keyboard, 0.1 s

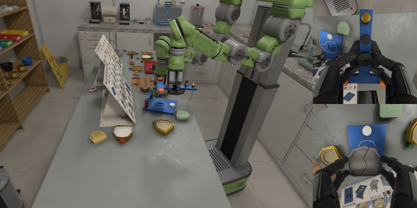R 52 574 1094, -1 100 0, -23 0 -97, 76, tips 19 -47 147, 18 45 147, -18 45 147, -18 -47 147. L 101 428 829, 0 100 0, 2 0 -100, 25, tips 18 20 145, 18 -21 145, -18 -21 145, -18 20 145. Base. Camera 710, 3 54 84, 100 -5 0

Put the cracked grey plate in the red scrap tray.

R> a2 r4 w23 q1 x15 L> x15
